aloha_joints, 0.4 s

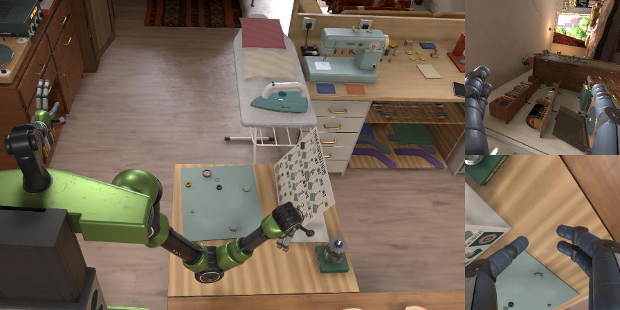R joints 80 27 115 31 -109 149, 217 -704 927, -1 -3 -100, -86 51 -1, 36, tips 0 -27 145, 12 26 146, -12 26 146. L joints 0 18 138 0 -87 0, 643 220 1176, 95 0 32, 32 0 -95, 126, tips 0 75 145, 12 -74 147, -12 -74 147. Torso joints 476. Base. Camera -622 -440 2203, 70 -3 -71, 3 -100 7
[0.003, 0.318, 2.407, 0.003, -1.525, 0.000, 1.00, 0.000, 0.075, 0.145, 0.012, -0.074, 0.147, -0.012, -0.074, 0.147, 1.401, 0.480, 2.005, 0.537, -1.911, 2.598, 0.28, 0.000, -0.027, 0.145, 0.012, 0.026, 0.146, -0.012, 0.026, 0.146, 0.476, 0.000, 0.000, 0.000]

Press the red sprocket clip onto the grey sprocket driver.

[0.002, 0.318, 2.407, 0.003, -1.525, 0.000, 1.00, 0.000, 0.075, 0.145, 0.012, -0.074, 0.147, -0.012, -0.074, 0.147, 1.256, 0.243, 2.359, 0.419, -1.962, 2.786, 0.29, 0.000, -0.027, 0.145, 0.012, 0.026, 0.147, -0.012, 0.026, 0.146, 0.476, 0.000, 0.000, 0.000]
